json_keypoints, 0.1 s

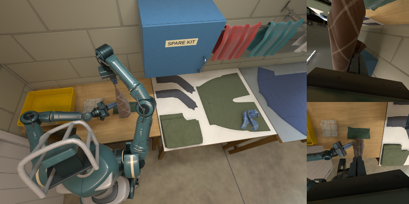R 450 -133 443, 0 0 -100, 25 -97 0, 2. L 443 -89 199, 43 -90 -4, 90 43 -1, 2. Base. Camera -53 -295 1080, 48 -6 -87, -9 -100 2
{"right": {"points": [449.5, -133.8, 563.5, 447.1, -122.7, 443.5, 452.6, -143.8, 443.4]}, "left": {"points": [391.1, 19.2, 203.8, 452.7, -84.2, 198.6, 433.0, -93.6, 198.7]}, "base": [0.0, 0.0, 0.000]}

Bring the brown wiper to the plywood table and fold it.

{"right": {"points": [449.6, -133.3, 563.5, 447.0, -123.0, 443.6, 451.8, -142.4, 443.5]}, "left": {"points": [390.9, 22.5, 205.2, 451.2, -81.5, 199.2, 433.1, -90.1, 199.3]}}
